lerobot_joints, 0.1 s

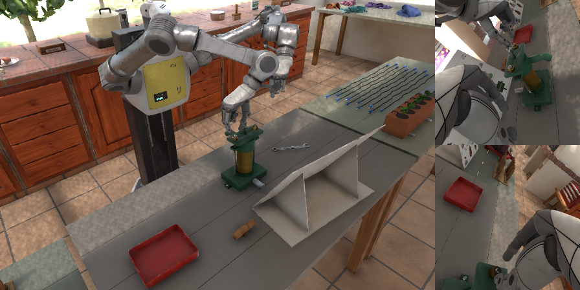R joints 128 20 -120 68 133 -105 158, 658 -63 244, -1 0 -100, -31 -95 0, 11, tips 15 32 134, 17 70 135, 7 47 81, -11 44 72. L joints 104 79 -83 113 118 -54 -7, 603 202 265, 0 -1 -100, -49 87 -1, 14, tips 16 -30 122, 18 -72 124, 7 -47 80, -11 -44 71. Torso joints 595. Base. Camera 1269 -652 765, -63 53 -57, 65 76 -3
{"right_j1.pos": 127.5, "right_j2.pos": 19.6, "right_j3.pos": -119.7, "right_j4.pos": 67.7, "right_j5.pos": 132.8, "right_j6.pos": -104.5, "right_j7.pos": 158.3, "right_grip.pos": 10, "right_thumb_x.pos": 15.4, "right_thumb_y.pos": 31.6, "right_thumb_z.pos": 134.1, "right_index_x.pos": 16.8, "right_index_y.pos": 69.8, "right_index_z.pos": 135.3, "right_middle_x.pos": 6.8, "right_middle_y.pos": 47.3, "right_middle_z.pos": 80.6, "right_ring_x.pos": -10.7, "right_ring_y.pos": 43.6, "right_ring_z.pos": 71.6, "left_j1.pos": 104.2, "left_j2.pos": 78.7, "left_j3.pos": -83.1, "left_j4.pos": 113.1, "left_j5.pos": 118.2, "left_j6.pos": -53.7, "left_j7.pos": -6.9, "left_grip.pos": 13, "left_thumb_x.pos": 16.2, "left_thumb_y.pos": -29.7, "left_thumb_z.pos": 122.4, "left_index_x.pos": 17.5, "left_index_y.pos": -72.3, "left_index_z.pos": 123.9, "left_middle_x.pos": 7.1, "left_middle_y.pos": -46.8, "left_middle_z.pos": 80.0, "left_ring_x.pos": -10.7, "left_ring_y.pos": -43.6, "left_ring_z.pos": 70.8, "t1.pos": 595.3, "forward.pos": 0.0, "left.pos": 0.0, "turn_left.pos": 0.0}

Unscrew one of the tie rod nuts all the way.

{"right_j1.pos": 127.5, "right_j2.pos": 19.5, "right_j3.pos": -119.8, "right_j4.pos": 68.1, "right_j5.pos": 132.7, "right_j6.pos": -104.1, "right_j7.pos": 158.7, "right_grip.pos": 11, "right_thumb_x.pos": 15.2, "right_thumb_y.pos": 31.4, "right_thumb_z.pos": 134.1, "right_index_x.pos": 16.7, "right_index_y.pos": 70.3, "right_index_z.pos": 135.4, "right_middle_x.pos": 6.7, "right_middle_y.pos": 46.8, "right_middle_z.pos": 80.4, "right_ring_x.pos": -10.7, "right_ring_y.pos": 43.5, "right_ring_z.pos": 71.2, "left_j1.pos": 104.2, "left_j2.pos": 78.7, "left_j3.pos": -83.1, "left_j4.pos": 113.1, "left_j5.pos": 118.2, "left_j6.pos": -53.7, "left_j7.pos": -6.9, "left_grip.pos": 13, "left_thumb_x.pos": 16.4, "left_thumb_y.pos": -30.2, "left_thumb_z.pos": 122.4, "left_index_x.pos": 17.3, "left_index_y.pos": -72.1, "left_index_z.pos": 123.8, "left_middle_x.pos": 7.1, "left_middle_y.pos": -46.9, "left_middle_z.pos": 79.4, "left_ring_x.pos": -10.7, "left_ring_y.pos": -43.7, "left_ring_z.pos": 70.5, "t1.pos": 595.3, "forward.pos": -0.1, "left.pos": 0.0, "turn_left.pos": 0.0}
